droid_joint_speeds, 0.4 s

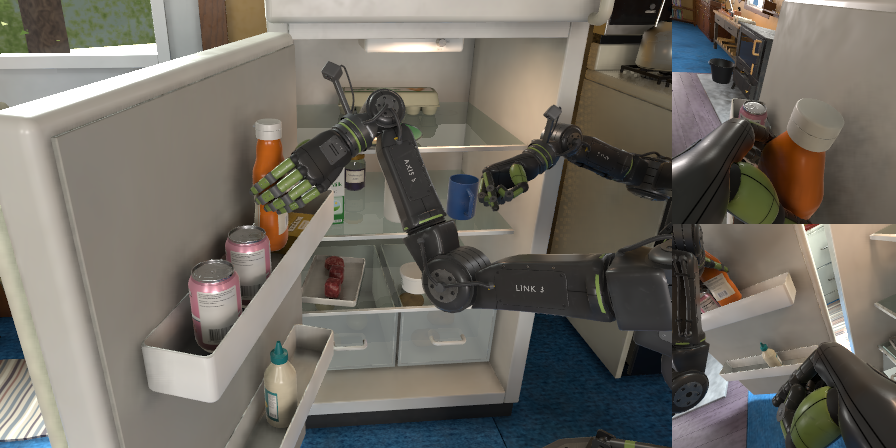R joints 55 52 -45 124 -91 52 -115, 402 -41 813, -31 80 -52, 95 31 -8, 0, tips 21 44 80, 17 48 125, 6 43 74, -10 41 66, -23 39 60. L joints 67 1 -9 78 -57 -108 103, 622 354 919, 70 41 -58, 47 -88 -5, 70, tips 15 3 125, 20 -81 125, 4 -84 126, -13 -82 122, -27 -80 109. Torso joints 144. Camera 12 910 1237, 58 -69 -43, -77 -64 0

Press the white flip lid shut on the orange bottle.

[0.00, 0.00, 0.00, 0.00, 0.00, 0.00, 0.00, 1.00, 0.000, 0.000, 0.000, 0.000, 0.000, 0.000, 0.000, 0.000, 0.000, 0.000, 0.000, 0.000, 0.000, 0.000, 0.000, -0.17, -0.02, -0.02, 0.05, -0.03, 0.03, 0.07, 0.43, 0.000, 0.000, 0.000, 0.000, 0.000, 0.000, 0.000, 0.000, 0.000, 0.000, 0.000, 0.000, 0.000, 0.000, 0.000, 0.000]
